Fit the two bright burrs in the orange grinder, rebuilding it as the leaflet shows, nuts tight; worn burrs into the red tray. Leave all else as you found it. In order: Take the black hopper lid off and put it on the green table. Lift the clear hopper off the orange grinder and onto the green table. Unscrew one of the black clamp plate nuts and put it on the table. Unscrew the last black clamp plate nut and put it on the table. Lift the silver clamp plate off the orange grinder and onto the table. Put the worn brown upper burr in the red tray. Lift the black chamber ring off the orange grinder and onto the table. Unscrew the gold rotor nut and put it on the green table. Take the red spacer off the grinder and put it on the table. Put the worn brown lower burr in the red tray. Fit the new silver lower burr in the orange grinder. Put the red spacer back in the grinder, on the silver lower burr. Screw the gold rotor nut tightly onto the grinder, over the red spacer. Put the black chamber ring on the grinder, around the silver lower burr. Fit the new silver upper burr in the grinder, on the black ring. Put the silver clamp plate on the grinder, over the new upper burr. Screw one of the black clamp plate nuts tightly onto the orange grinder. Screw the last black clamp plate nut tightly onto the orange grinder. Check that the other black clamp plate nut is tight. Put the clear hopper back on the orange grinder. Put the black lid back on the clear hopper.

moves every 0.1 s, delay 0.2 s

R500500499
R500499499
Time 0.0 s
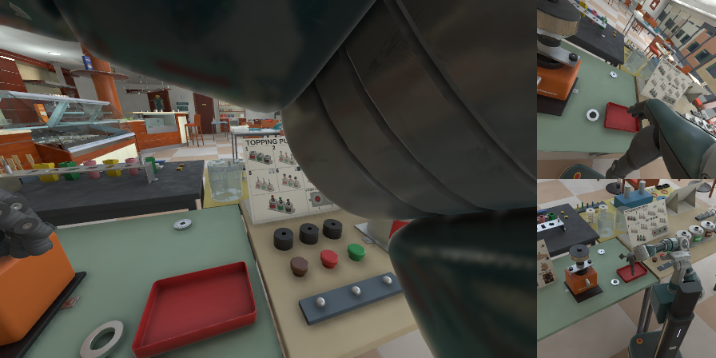C520 R443525267499600500509500600096t515488623i521606624m504606625r487607622l472604602e517495267 E506520

R500496499e500496500
R500491499e500491500
R500487499e500486500
R500483499e500483500
R501479498e500480500
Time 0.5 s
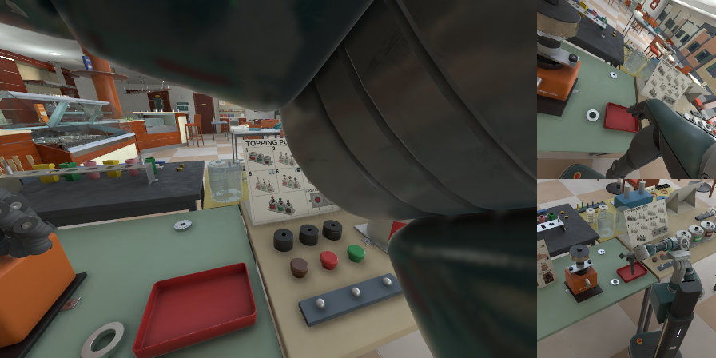C520 R443524267499600500509500600096t515488623i521606624m504606625r487607622l472604602e517494267 E506520

R501475498e500478499
R500474499e500477498
R500475499e500477499
R500476499e500477500
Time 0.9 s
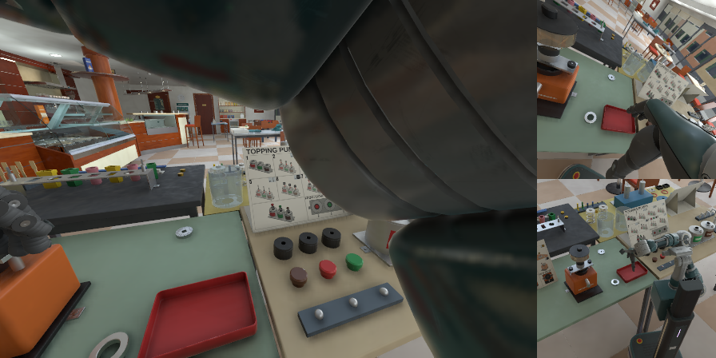C520 R443523267499600500509500600096t515488623i521606624m504606625r487607622l472604602e517494266 E506520

R500477499e500477500
R500478499e500478500
R500478499e500478500
R500477499e500478500
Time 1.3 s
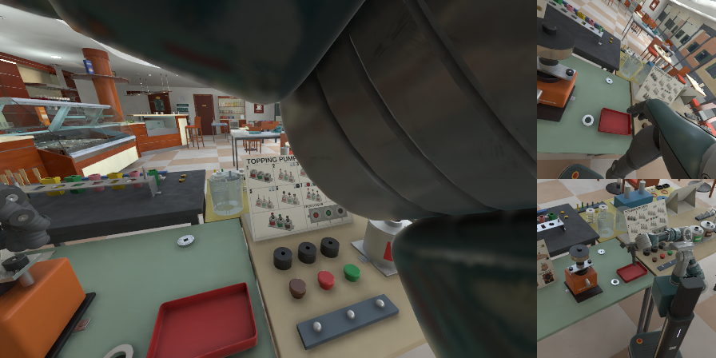C520 R443523267499600500509500600096t515488623i521606624m504606625r487607622l472604602e517494266 E506520

R500478499e500478500
R500478499e500478500
R500479499e500478500
R500479499e500478500
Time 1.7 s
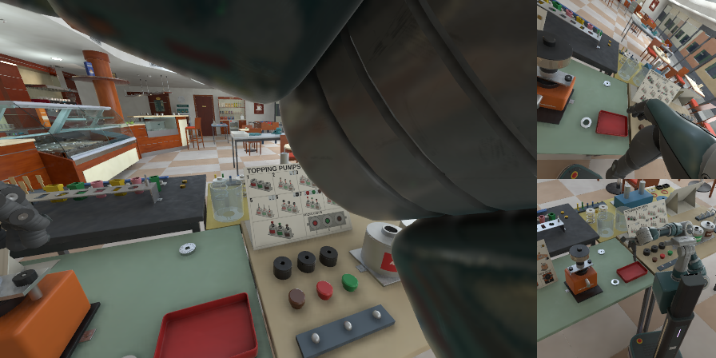C520 R443523267499600500509500600096t515488623i521606624m504606625r487607622l472604602e517494266 E506520

R500478498e500478500
R500478498e500478500
R500479498e500478501
R500478499e500478501
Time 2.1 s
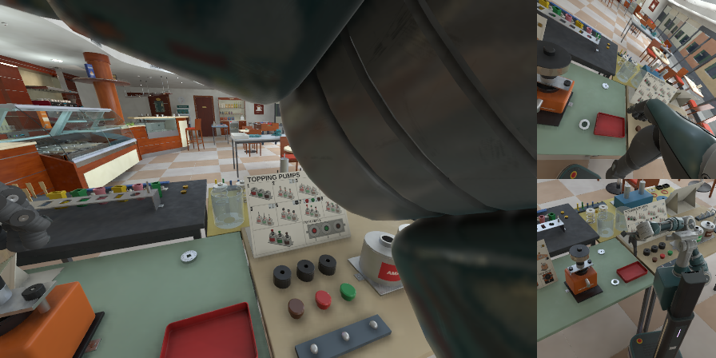C520 R443523267499600500509500600096t515488623i521606624m504606625r487607622l472604602e517494266 E506520

R500476499e500477500
R500476499e500477499
R501477499e500478499
R501479499e500479500
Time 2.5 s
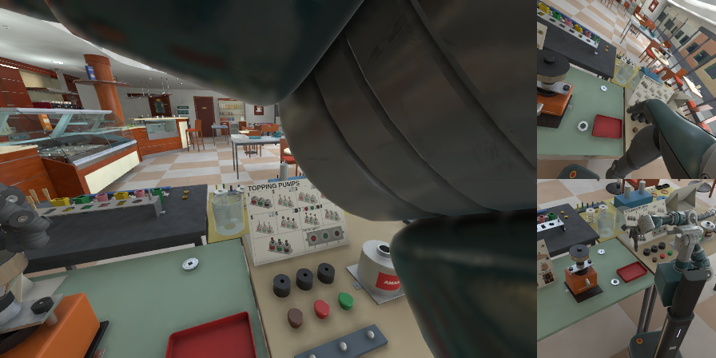C520 R443523267499600500509500600096t515488623i521606624m504606625r487607622l472604602e517494266 E506520

R500479499e500479500
R500479499e500479500
R500479498e500479500
R500479498e500479500
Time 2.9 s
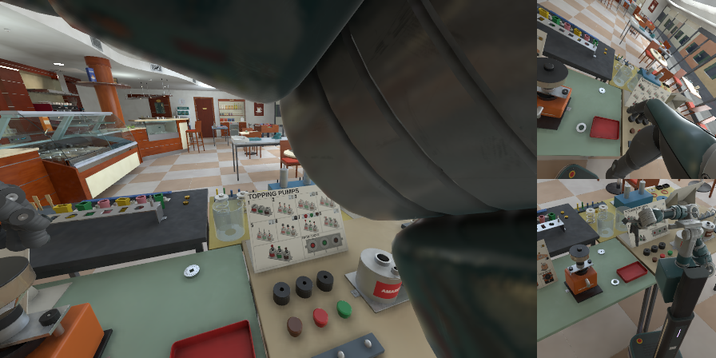C520 R443523267499600500509500600096t515488623i521606624m504606625r487607622l472604602e517494266 E506520

R500479498e500479501
R500479499e500478501
R500478499e500477501
R500479499e500477501
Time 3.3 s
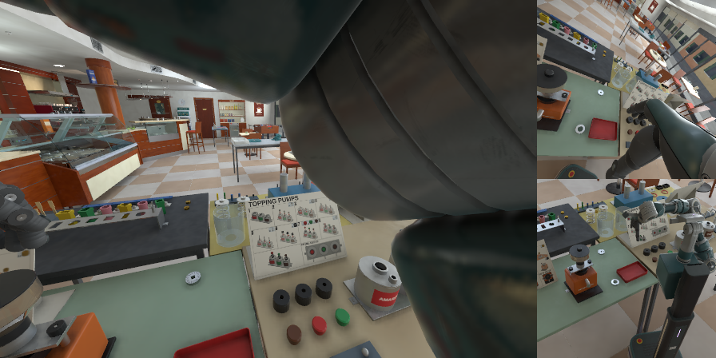C520 R443523267499600500509500600096t515488623i521606624m504606625r487607622l472604602e517494266 E506520

R500482499e501478502
R500486499e501482502
R501490499e501488501
R501494498e500494500
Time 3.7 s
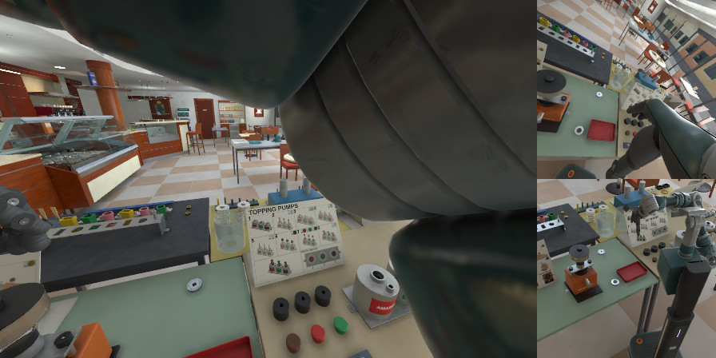C520 R443524267499600500509500600096t515488623i521606624m504606625r487607622l472604602e517494267 E506520

hold
hold
R500499499
hold
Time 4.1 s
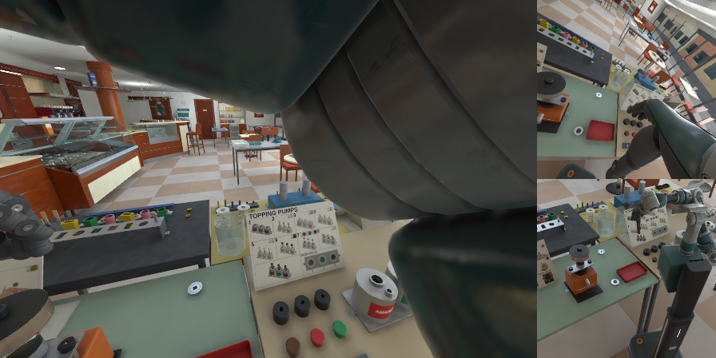C520 R443525267499600500509500600096t515488623i521606624m504606625r487607622l472604602e517495267 E506520

hold
E502501
E506503
E508504
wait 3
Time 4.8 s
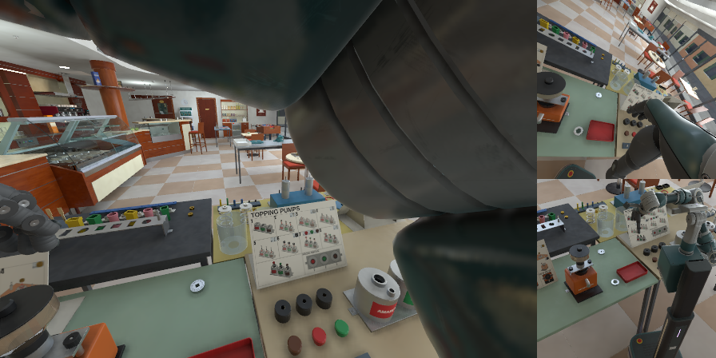C520 R444524268499600500511500599096t515488623i521606624m504606625r487607622l472604602e518495267 E507521

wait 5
Ri501500500r500495501
Rm501500500r500472499l501485506
Ri502500500m502500500r501440477l505454502
Rr502441452l507436478
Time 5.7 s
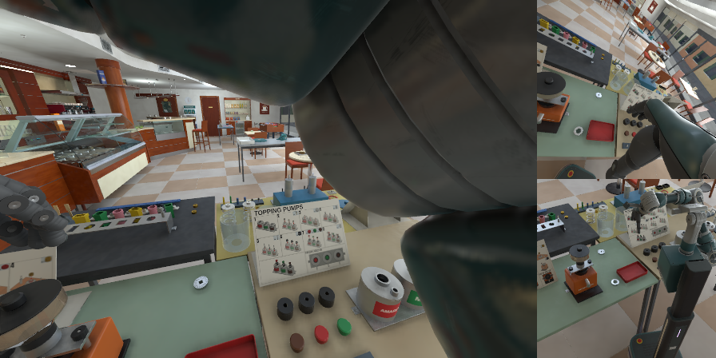C521 R444524269499600500512500599096t515488623i521606624m504606625r487606622l472604602e519495267 E507521

Rr504464447l506451454
Rr502491466l504479458
Rl501499476
Rl501501495
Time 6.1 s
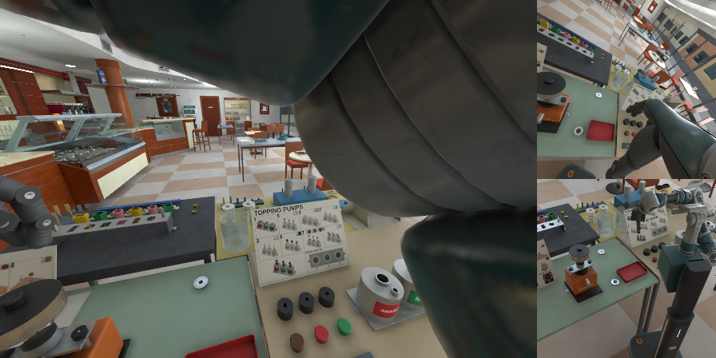C521 R444524269499600500512500599096t515488623i523606624m506606625r490540573l478537574e519495267 E507521

R500500499r500500499l501500498
R503500506500500501500l501500498
R509499520501500502500l500500498
R517500538501500503500
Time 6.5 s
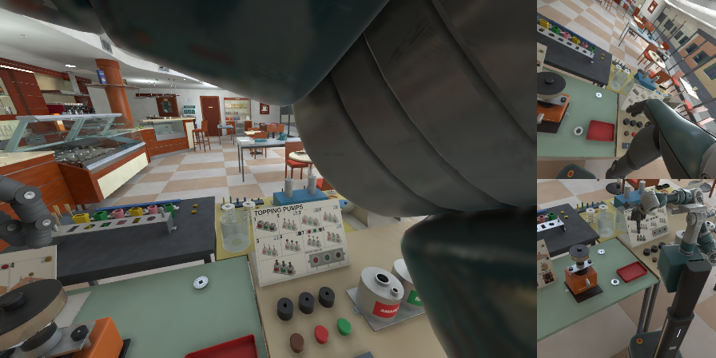C521 R444524269499600500512500599096t515488623i523606624m506606625r490540567l479538562e519495267 E507521

R526504555502500504500l500501499
R535511569502500504500
R544521578502501503500
R550533580
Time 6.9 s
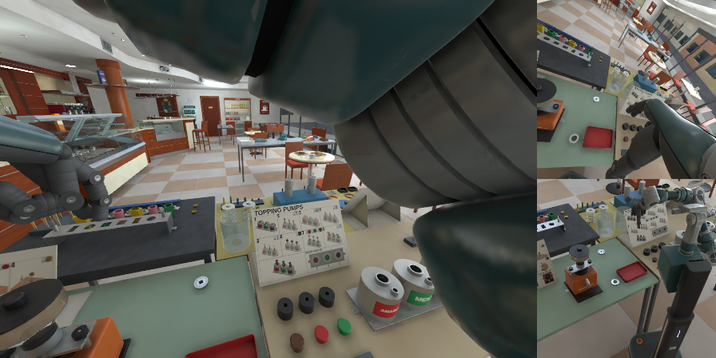C520 R452525287495600502512499599096t515488623i523606624m506606625r490540566l479539560e533500279 E507521

R554545576
R556554567500500498500
R554558555499500497500e551548522
R548557541499499496500e544545515
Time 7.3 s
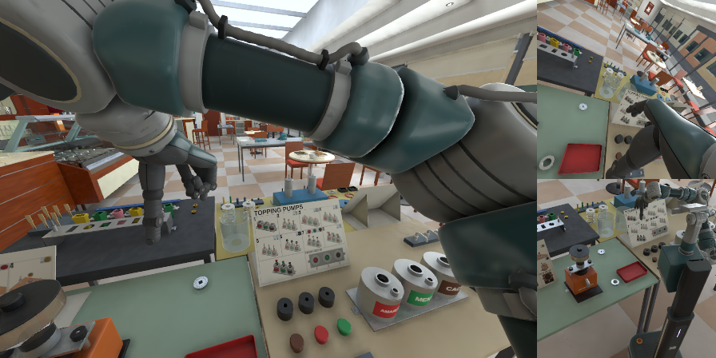C521 R473540319493600503513498599096t515488623i523606624m506606625r490540566l479539559e555516292 E507521

R539551528499499496500e535538509
R527538517499499496500
R514522508
R504508502
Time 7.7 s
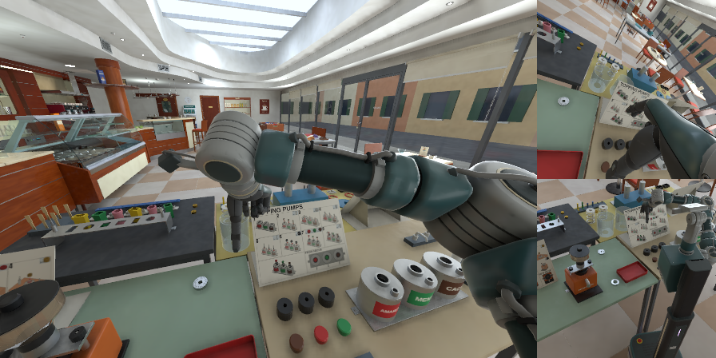C521 R491563335498600500512500599096t515488623i523606624m506606625r490540566l479539559e570532296 E507521

hold
R499499499
hold
hold
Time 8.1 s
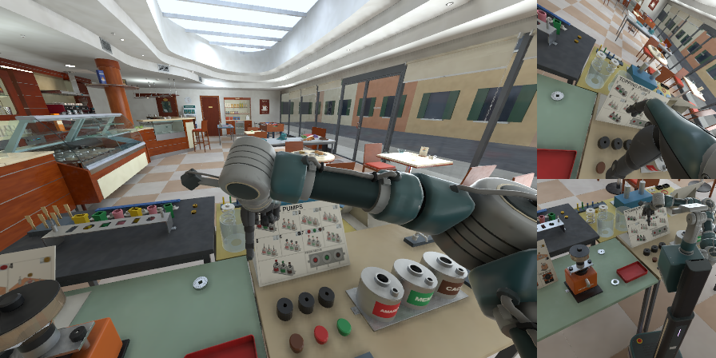C521 R494567336500600500512500599096t515488623i523606624m506606625r490540566l479539559e572533296 E507521

hold
R498499498
R497499498
hold
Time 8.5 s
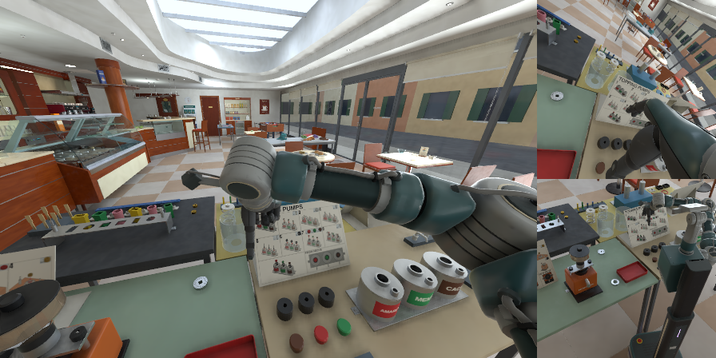C521 R494566336500600500512500599096t515488623i523606624m506606625r490540566l479539559e572533296 E507521

hold
hold
B500501501
B499506505
B498516511
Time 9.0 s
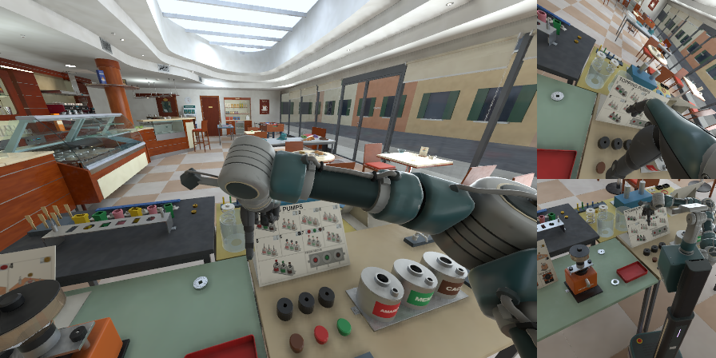C521 R494566336500600500512500599096t515488623i523606624m506606625r490540566l479539559e571533296 E507521

B496528520
B494540528
B492549535
B490556540
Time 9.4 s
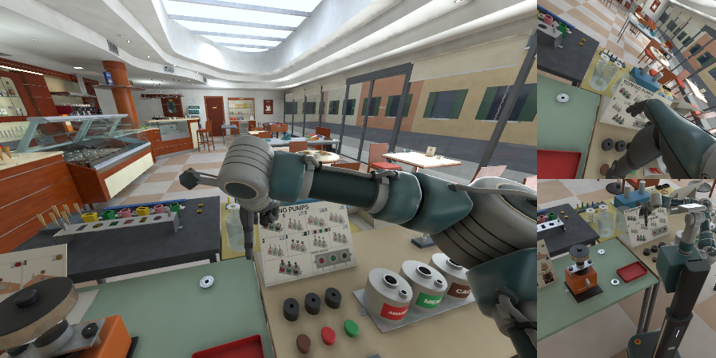C521 R493566336499600500512500599096t515488623i523606624m506606625r490540566l479539559e565533297 E507521

B489561544
B488564546
B488566547
B489565547
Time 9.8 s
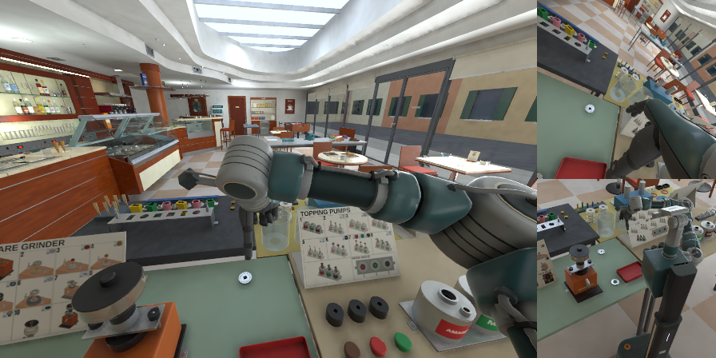C521 R493566336500600500512500599096t515488623i523606624m506606625r490540566l479539559e566533297 E507521

B489563546
B490558542
B491551537
B493543531
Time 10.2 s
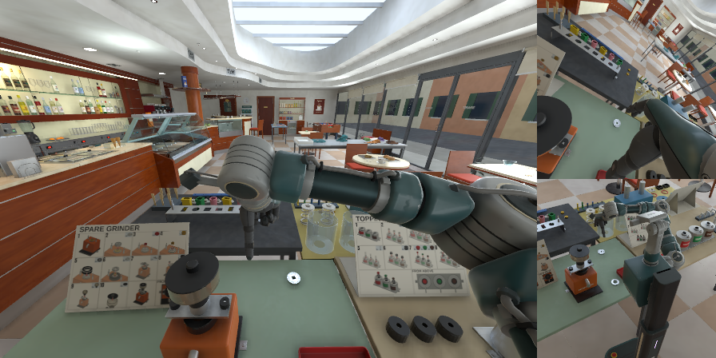C521 R494566336500600500512500599096t515488623i523606624m506606625r490540566l479539559e568533297 E507521

B495533524
B497523516
B499511508
hold
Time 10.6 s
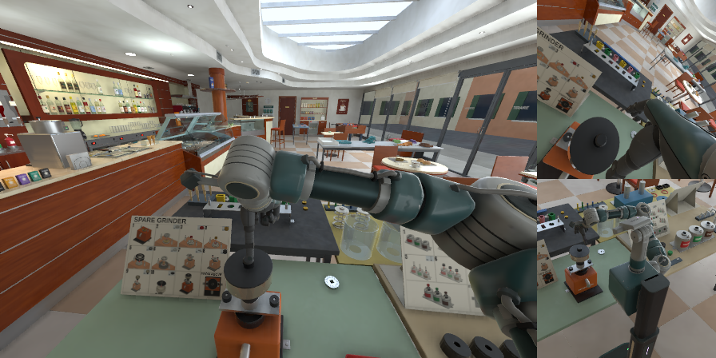C521 R494566336500600500512500599096t515488623i523606624m506606625r490540566l479539559e571533297 E507521

hold
hold
hold
hold
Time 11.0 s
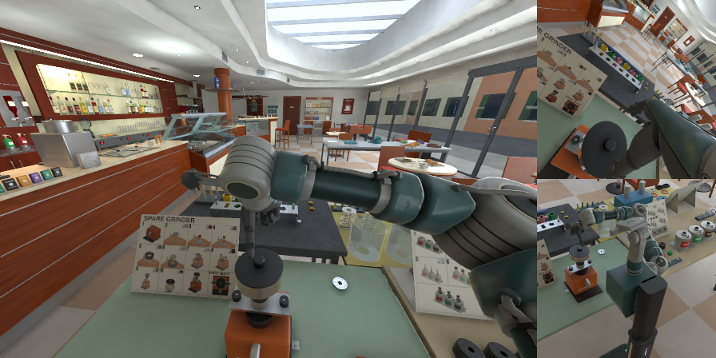C521 R494566336500600500512500599096t515488623i523606624m506606625r490540566l479539559e571533296 E507521

hold
hold
hold
hold
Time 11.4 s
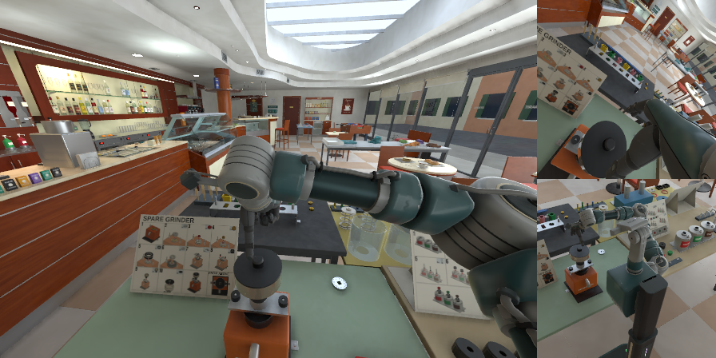C521 R494566336500600500512500599096t515488623i523606624m506606625r490540566l479539559e571533296 E507521

E499512
E498538
E496569
E495589
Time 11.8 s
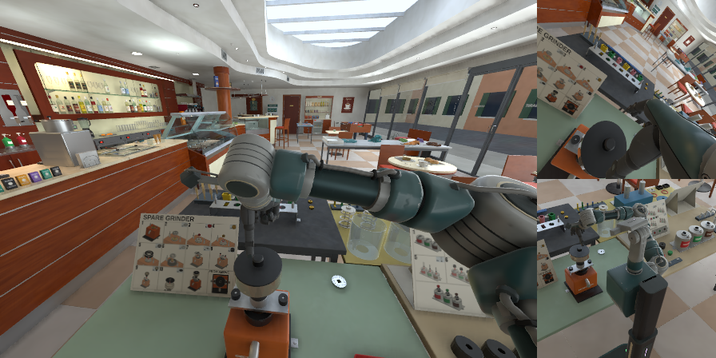C522 R494566336500600500512500599096t515488623i523606624m506606625r490540566l479539559e571532296 E507522

E494587
E496564
hold
hold
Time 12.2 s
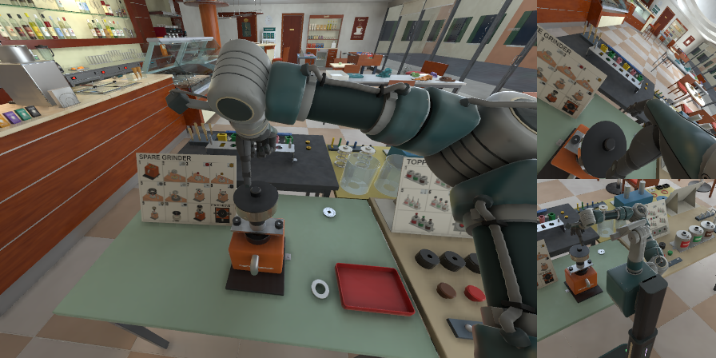C543 R492558339500600500510500600096t515488623i523606624m506606625r490540566l479539559e570524301 E506543

hold
hold
hold
hold
R499507498t500501500i501495501m500498500
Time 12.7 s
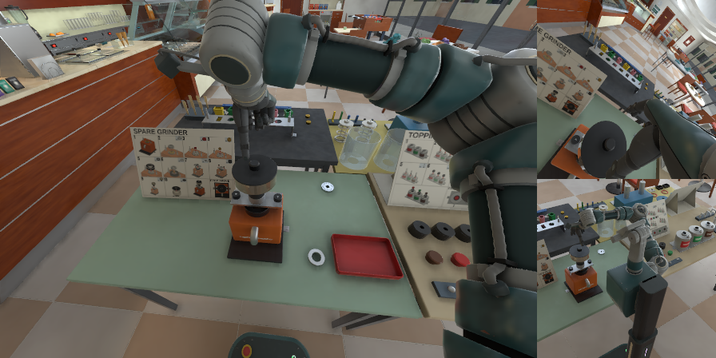C546 R491557340500600500510500600096t515488623i523606624m506606625r490540566l479539559e570523302 E506546

R500514498t500507501i501490501m500493500
R502520497t500512501i500486501m500488500
R502521497t500514501i500488500m500488500
R501518497t500511500i500489500m500488500
R500512498t500510500i500489500m500488500
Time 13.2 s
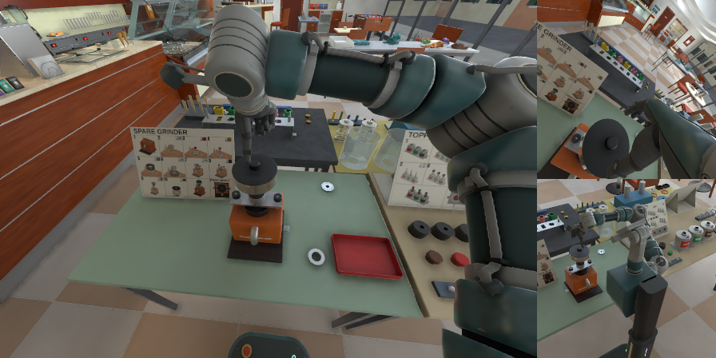C546 R492563339500600500510500600084t515497624i524593626m506597625r490540566l479539559e571527302 E506546

R499507498t500512500i500495500m500488500
Rt500506500i500495500m500495500
Rt500505500i500497500m501495500
R499499499t500503500r500500499
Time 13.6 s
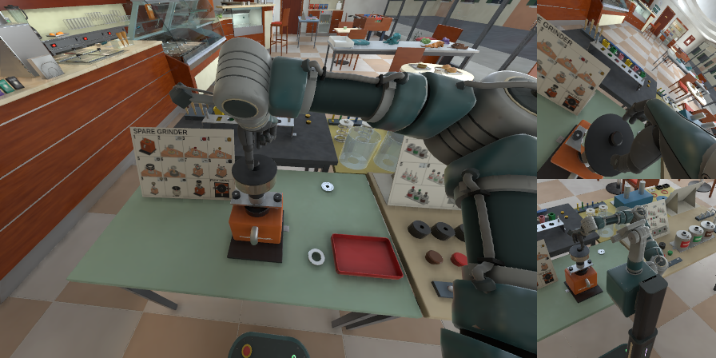C546 R493567339500600500510500600057t515510624i524582626m506583625r490540566l479539559e572529303 E506546

Rt501522497i499489499m500488498r500501498l500500499
Rt500503500i500498500m500498500r500500499l500500501
R499502499t500497500i500501500m500501500r500500501l500500501
R499504500r500500501
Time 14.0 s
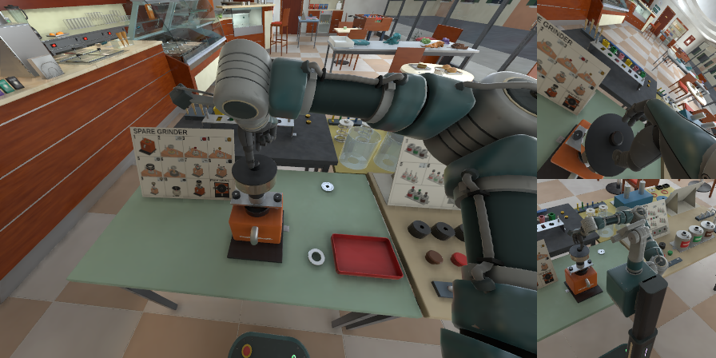C546 R493567339500600500510500600038t515522624i523575625m506575625r490540565l479539559e572529303 E506546

R499506499
R499505499
R499505499
R499504499
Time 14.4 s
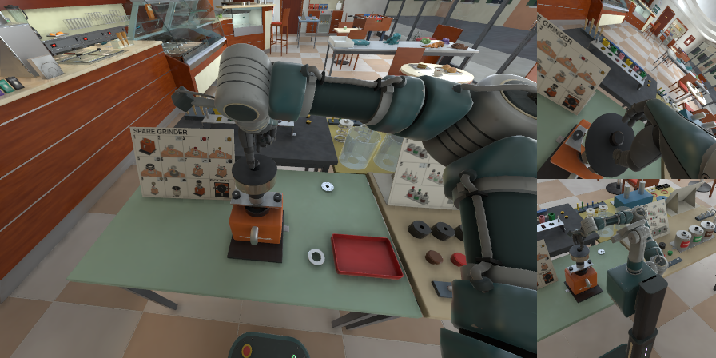C546 R493569339500600500510500600050t515514624i524579625m507579625r490540566l478539560e572530303 E506546

R499505499
R499505499
R499505499
R499504499
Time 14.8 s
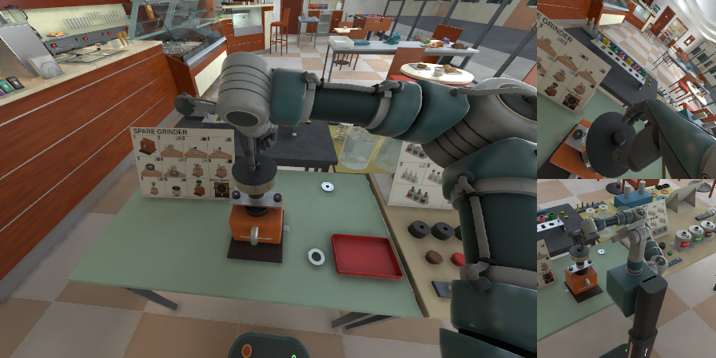C546 R493571339500600500510500600050t515514624i524579625m507579625r490540566l478539560e572531303 E506546

R498504499
R498505499
R499505498
R499504498
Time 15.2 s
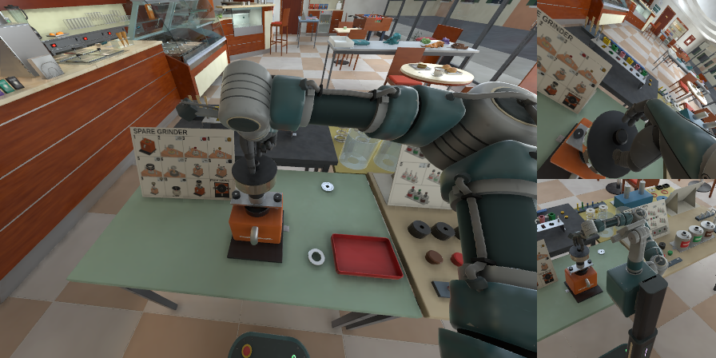C546 R493573339500600500510500600050t515514624i524579625m507579625r490540566l478539560e572532304 E506546

R499502499
hold
hold
R499500499
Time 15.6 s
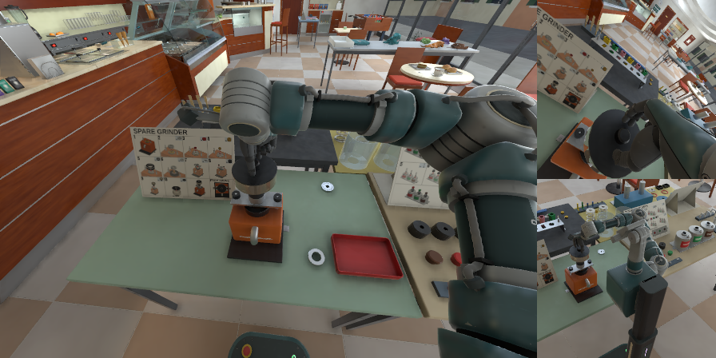C546 R493574339500600500510500600050t515514624i524579625m507579625r490540566l478539560e572533304 E506546

Rt500504500i500497500m500497500
Rt500510500i500492500m500492500
Rt500513500i500488500m500488500
Rt500511500i500488500m500488500
Rt500510500i500489500m500488500
Rt500508500i500494500m500495500
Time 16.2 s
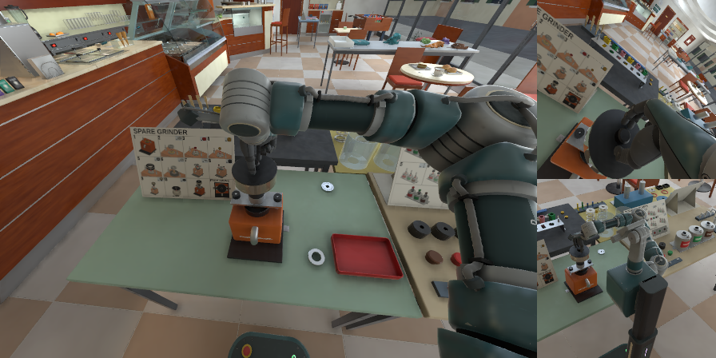C546 R493575339500600500510500600031t515524624i524570626m507570625r490540566l478539560e572533304 E506546

Rt500500499i500499500m500500499
Rt501506497i499497498m500498498r500500499l501500499
Rt501513496i499493497m499494497r500500497l501500497
Rt502517495i499491497m499492497
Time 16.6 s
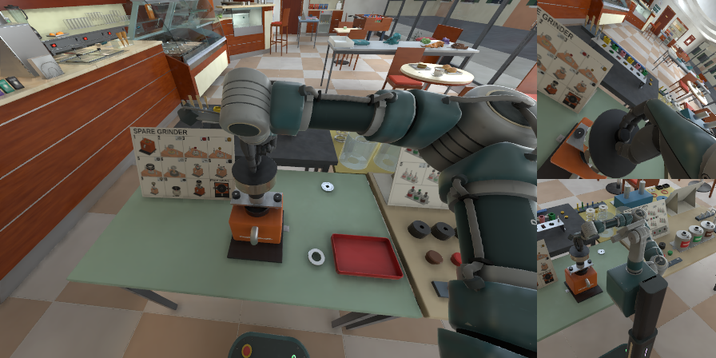C546 R493574339500600500510500600024t515527625i524565626m507565625r490540566l478539560e572533304 E506546

R499498499r500500497
R499490499r500500497l501500497
R498480498e498488497
R495472497t501515496i498491498r500500497e495482496
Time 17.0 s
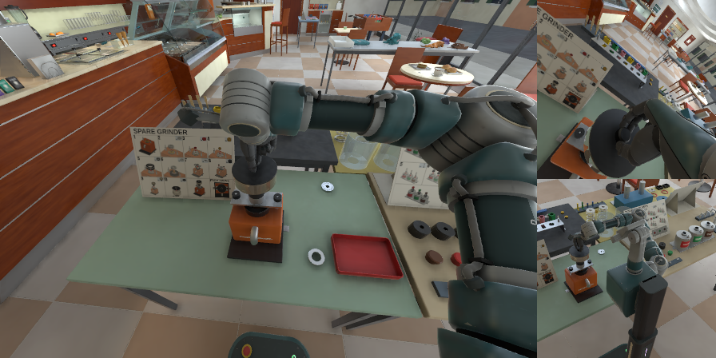C546 R493574339500600500510500600021t515528624i524564625m506564625r490540563l479539557e572532304 E506546

R489471494r500500497l500500498
R479481488
R468493482r500501497l500500498
R457503476e463486505
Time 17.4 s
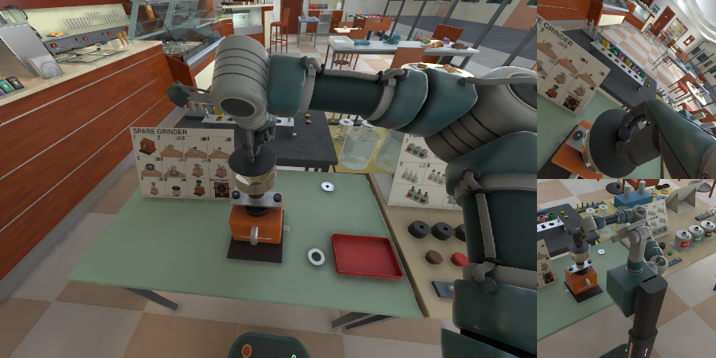C546 R491565338500600500510500600021t515528624i524564626m506564625r490540560l479539554e570527303 E506546

R452508472e456481502
R453512472i499491497r500501499l500501499e455486502
R457518474e457498504
R466530480e464504504
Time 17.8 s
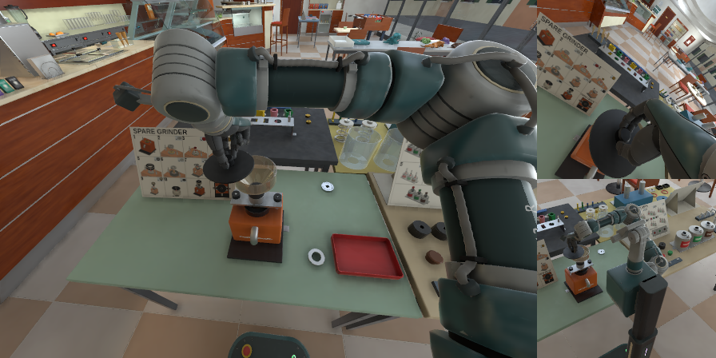C546 R473565328500600500510500600021t515528624i524564626m506564625r490541557l479539552e552519304 E506546

R474541485r499501499l500501499e470509504
R481549488
R483553488
R483554489e478544512
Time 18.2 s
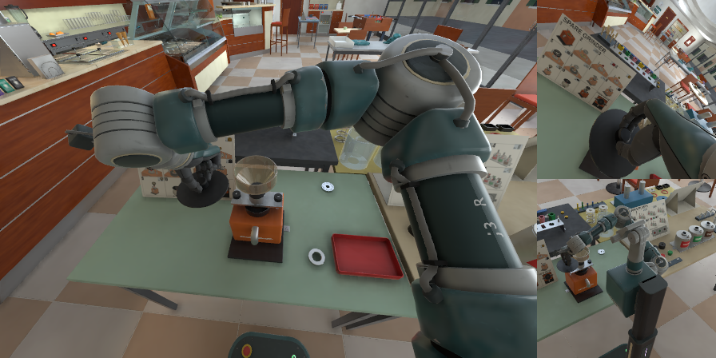C546 R460579321500600500510500600021t515528624i524564625m506564625r490542556l478541551e539523306 E506546

R482554489e479561513
R482554489e481570510
R483553489
R483553489
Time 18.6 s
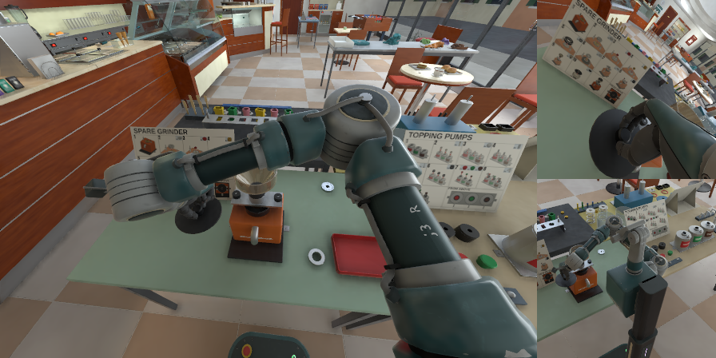C546 R453601317500600500509500600021t515528624i524564625m506564624r490542556l478541551e530545311 E506546

R483553489e485581491
R482553489e490595485
R484555489e491585478
R487551492e492560477
